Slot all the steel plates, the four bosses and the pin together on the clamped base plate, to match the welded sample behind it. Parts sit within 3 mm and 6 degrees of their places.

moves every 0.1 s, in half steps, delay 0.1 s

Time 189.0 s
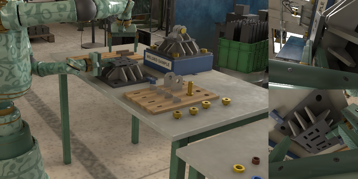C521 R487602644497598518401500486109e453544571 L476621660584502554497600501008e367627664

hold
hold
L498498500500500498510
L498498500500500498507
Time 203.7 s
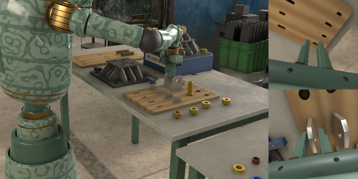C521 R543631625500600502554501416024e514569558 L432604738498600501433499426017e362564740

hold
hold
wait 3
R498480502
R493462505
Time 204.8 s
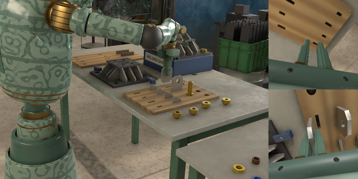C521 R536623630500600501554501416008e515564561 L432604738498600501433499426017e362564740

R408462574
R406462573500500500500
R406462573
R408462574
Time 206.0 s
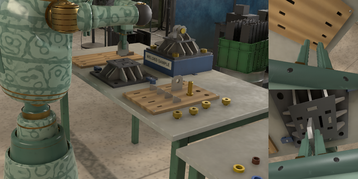C521 R484606671499600501554501416008e505552601 L431604738498600501433499426017e362564740

R498522502
hold
R498498498
hold
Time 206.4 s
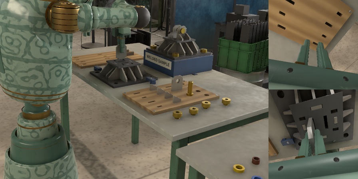C521 R483610672500600501554501416008e505554602 L432604738498600501433499426017e362564740

R500500498
R502508500500500502500
R502514500501500504500
R500514500
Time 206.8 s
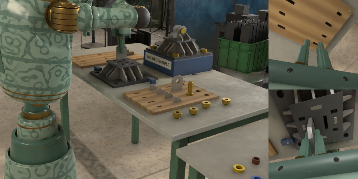C521 R483611672499600501554501416008e505556601 L431604738498600501433499426017e362564740

R500508500
R500504498
R501500496
R500500498
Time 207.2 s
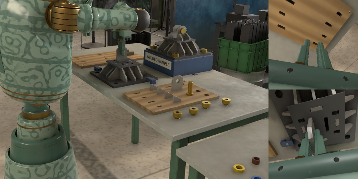C521 R484613672498600501554502416008e505557601 L431604738498600501433499426017e362564740

R498500500
R498500500
R498500500
R500502498
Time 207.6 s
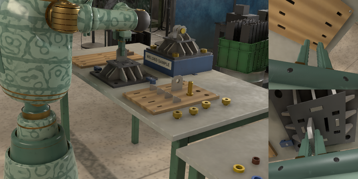C521 R484614672498600501554502416008e505558601 L432604738498600501433499426017e362564740

R500504498
hold
R500500500
hold
hold
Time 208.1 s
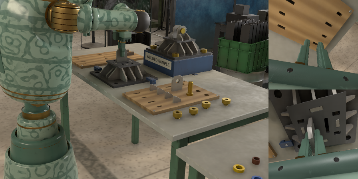C521 R484614672498600501554502416008e505558601 L431604738498600501433499426017e362564740

R498502500500500500512
hold
hold
R500498498
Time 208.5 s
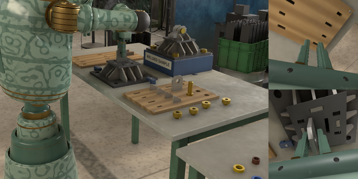C521 R484615672498600501554502416020e505558601 L432604738498600501433499426017e362564740

hold
hold
hold
hold
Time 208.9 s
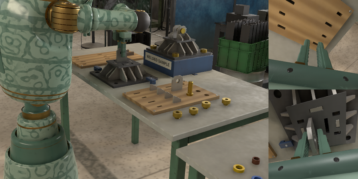C521 R484615672498600501554502416020e505558601 L432604738498600501433499426017e362564740

hold
hold
hold
R498476500
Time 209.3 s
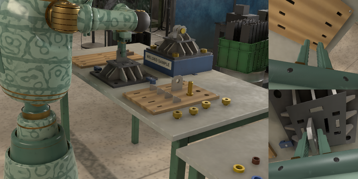C521 R484615672498600501554502416020e505558601 L432604738498600501433499426017e362564740

R498450500
R500426500
R503416496
R512420488
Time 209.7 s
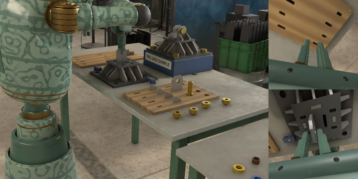C521 R484601671498600501554502416020e506549601 L431604738498600501433499426017e362564740

R523434478
R537456465
R550474455
R562494441
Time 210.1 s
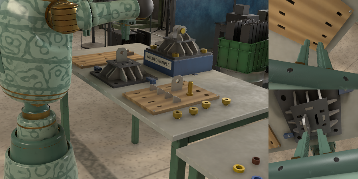C521 R491591665498600501554502416020e509543593 L431604738498600501433499426017e362564740

R574510433500500500503
R582524426
R584530423
R582534422
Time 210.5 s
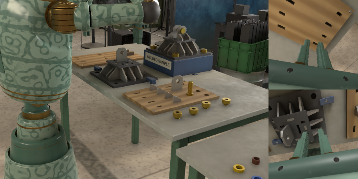C521 R508595650498600502554503416023e515548577 L432604738498600501433499426017e362564740

R582534424
R582534424
R584534423
R584534423498500498500
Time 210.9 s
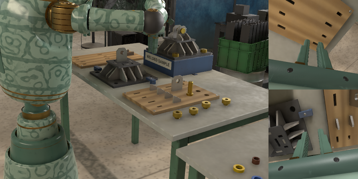C521 R526603634498600502554502416023e516554561 L432604738498600501433499426017e362564740

R584534425
R580534426
R575532429
R562532443
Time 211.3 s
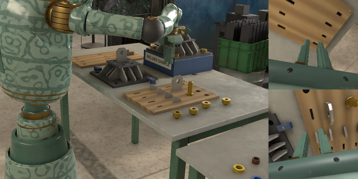C521 R544610619499600502554502416023e515560551 L432604738498600501433499426017e362564740

R545532458
R525532478
R510532492
R500520500
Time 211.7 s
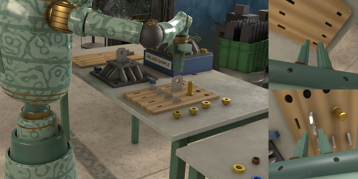C521 R550617613500600501554501416023e514563549 L432604738498600501433499426017e362564740

R498506500
hold
hold
R500516500e500502500
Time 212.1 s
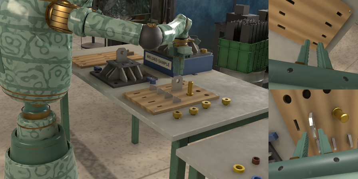C521 R550618613500600501554501416023e514564549 L432604738498600501433499426017e362564740

R500534500e498510502
R498544500
R498544500
R498540500
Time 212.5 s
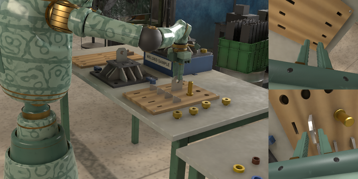C521 R550626613500600501554501416023e513567550 L431604738498600501433499426017e362564740

R500534500
R500520500
hold
hold
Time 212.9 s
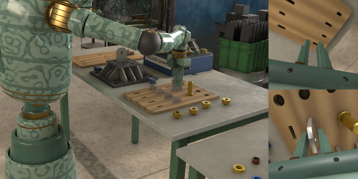C521 R550631613500600501554501416023e513570550 L432604738498600501433499426017e362564740

R500498500500500500477
hold
hold
hold
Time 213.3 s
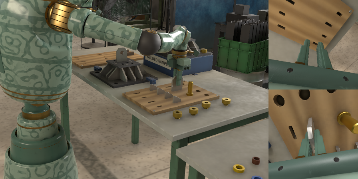C521 R550631613500600501554501416008e513569550 L432604738498600501433499426017e362564740

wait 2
R498478500
R493456503
R478444518
R459448533
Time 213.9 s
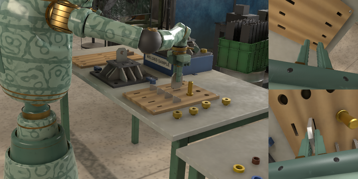C521 R548624614500600502554501416008e514566550 L432604738498600501433499426017e362564740

R436458555
R417470571
R405474579
R405474579
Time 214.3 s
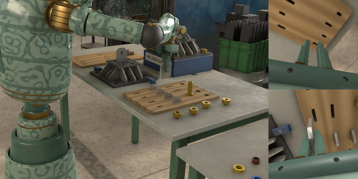C521 R532617628500600501554501416008e515563557 L432604738498600501433499426017e362564740

R403474581
R403474581
R405474581
R405474581
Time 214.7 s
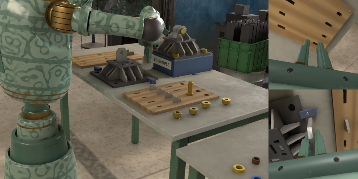C521 R512612645499600501554501416008e515560572 L432604738498600501433499426017e362564740

R405474579
R410476574
R425484563
R442492546
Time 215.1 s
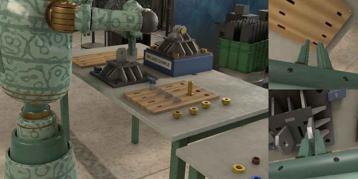C521 R493608660499600501554501416008e511555589 L431604738498600501433499426017e362563740

R466508526
R486520511
R495516503
R498506500
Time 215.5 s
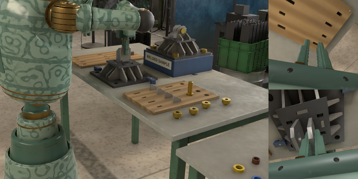C521 R489611664499600501554501416008e509557594 L432604738498600501433499426017e362564740

hold
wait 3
R500502500
R500508500
R498508498
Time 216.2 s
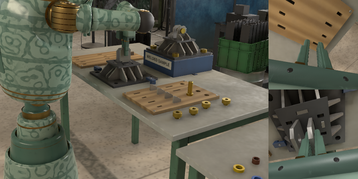C521 R489612664499600501554502416008e509558594 L431604738498600501433499426017e362564740

R501504496
hold
R498500500
R498502500500500500500
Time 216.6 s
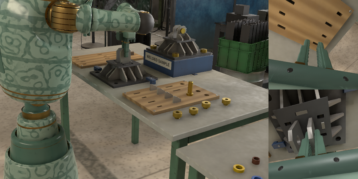C521 R489613664498600501554502416008e509559593 L431604738498600501433499426017e362564740

R500502500
R500502498
R500502498
R498502500
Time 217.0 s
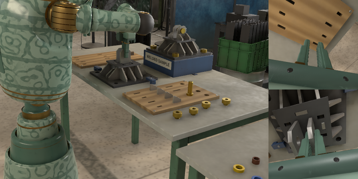C521 R489614664498600501554502416008e509560593 L432604738498600501433499426017e362564740

hold
hold
hold
R500500500500500500512
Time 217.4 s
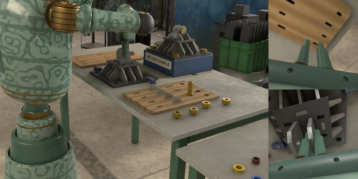C521 R489614664499600501554502416008e509560593 L432604738498600501433499426017e362564740

hold
hold
hold
hold
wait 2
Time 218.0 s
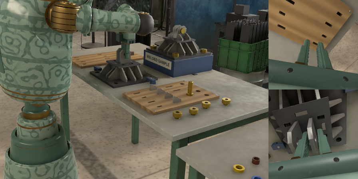C521 R489615664499600501554502416020e509560593 L432604738498600501433499426017e362564740

hold
hold
R498476498
R498452498
R500428498
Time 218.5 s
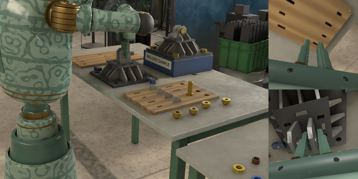C521 R489611664499600501554502416020e509556593 L432604738498600501433499426017e362564740

R503420496
R509430487
R515452474
R527478454
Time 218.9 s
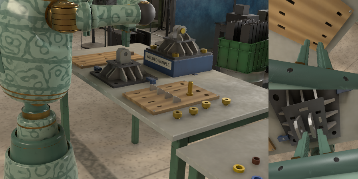C521 R490597662499600501554502416020e510547591 L431604738498600501433499426017e362564740

R539502438500500500503
R548528422
R553544415
R556554413
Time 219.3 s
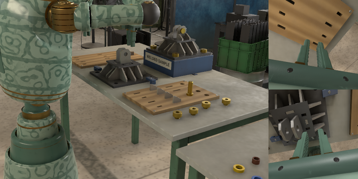C521 R499599649499600502554502416023e515551574 L432604738498600501433499426017e362564740

R556556413
R556556413
R554556413
R554556411
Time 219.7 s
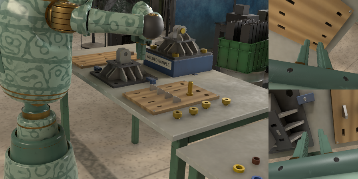C521 R511611631499600502554502416023e515560555 L431604738498600501433499426017e362564740

R553554415498500498500
R544550431
R532546449
R516542471
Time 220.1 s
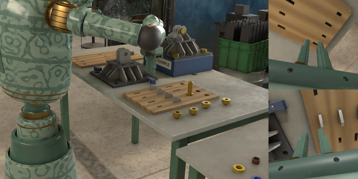C521 R521622615500600501554501416023e512565541 L432604738498600501433499426017e362564740

R507536487
R500520498
R500506500
hold
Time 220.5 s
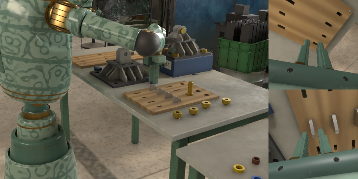C521 R523628612500600501554501416023e511568540 L432604738498600501433499426017e362564740

hold
R498516500
R498532500
R498540502
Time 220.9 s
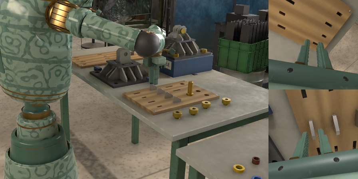C521 R523632612500600501554501416023e511570540 L432604738498600501433499426017e362564740

R498534500
R498520500
hold
hold
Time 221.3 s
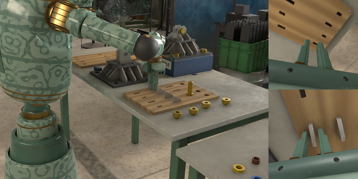C521 R523637612500600501554501416023e510572541 L432604738498600501433499426017e362564740

R498498500500502500477
hold
hold
R500500500
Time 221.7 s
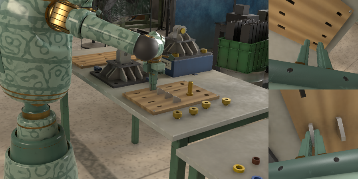C521 R522637612500600501553501415007e510572541 L431604738498600501433499426017e362564740

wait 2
R500480502500498500500
R497458507500494500500
R484442529502484500500
R471434553500472500500
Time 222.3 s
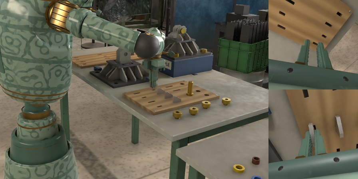C521 R521630615500600502558501418007e511569542 L432604738498600501433499426017e362564740

R461428574500458500500
R455426587500448500500
R452426590500440500500
R452424590500434500500
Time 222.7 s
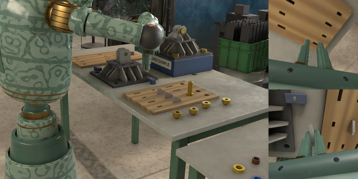C521 R512614632500600501583501444007e515563558 L432604738498600501433499426017e362564740

R452424590500430500500
R452424590500428500500
R452426588502428500500
R452426588502428500500
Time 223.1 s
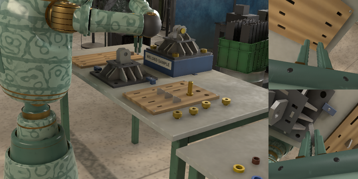C521 R502599651499600501600501493007e514556579 L432604738498600501433499426017e362564740

R450430590502434500500
R450436590502438500500
R453454585502450500500
R459476576500460500500
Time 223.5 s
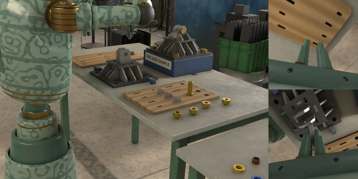C521 R492586669499600501593501537007e506549599 L431604738498600501433499426017e362563740

R468506561502470498500
R477534546502478498500
R485566526502488500500
R493590513500494500500
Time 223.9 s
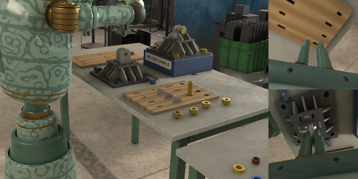C521 R486592680499600502585500553007e500555610 L431604738498600501433499426017e362564740

R497606504
R498606500
R500586498
R500558498
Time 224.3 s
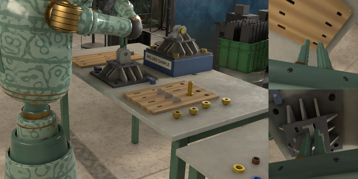C521 R486613681498600501584501554007e497571609 L432604738498600501433499426017e362564740

R500530498
hold
hold
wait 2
R501500494
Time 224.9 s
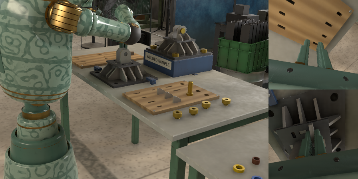C521 R486617681499600502584500554007e496573608 L431604738498600501433499426017e362564740

R504504491
R503506493
R500506498
R500504502
